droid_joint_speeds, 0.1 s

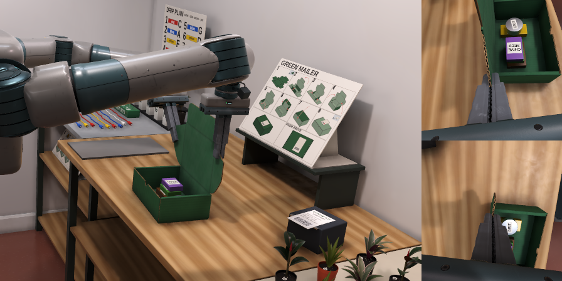R joints 106 15 -109 79 -72 79 -22, 670 -42 209, -1 0 -100, -99 14 1, 2. L joints 82 49 -85 78 119 -70 -65, 689 251 159, 2 -61 -79, -100 -4 1, 2. Torso joints 724. Base. Camera -158 -1354 721, 50 82 -29, 87 -49 11

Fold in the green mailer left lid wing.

[0.07, 0.01, -0.07, 0.13, -0.02, -0.08, 0.72, 1.00, 0.12, 0.23, -0.20, 0.58, -0.42, 0.52, 0.97, 1.00, -0.003, 0.000, 0.000, 0.00]
